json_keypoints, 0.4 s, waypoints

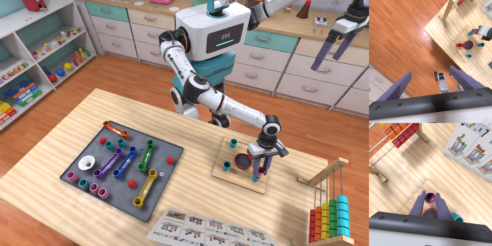R 652 -135 100, 28 -10 -96, -34 -94 0, 33. L 496 245 439, 0 0 -100, 0 -100 0, 128. Base. Camera 796 -585 899, -54 30 -78, 50 87 -2
{"right": {"points": [619.4, -123.3, 215.0, 661.4, -109.9, 100.2, 643.6, -159.7, 100.1]}, "left": {"points": [496.1, 245.2, 559.0, 496.3, 171.1, 439.0, 496.0, 319.1, 438.9]}, "base": [0.0, 0.0, 0.000]}

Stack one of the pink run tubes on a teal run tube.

{"right": {"points": [619.2, -123.5, 200.5, 656.0, -125.5, 85.8, 649.1, -144.6, 85.7]}, "base": [0.1, 0.0, 0.000]}
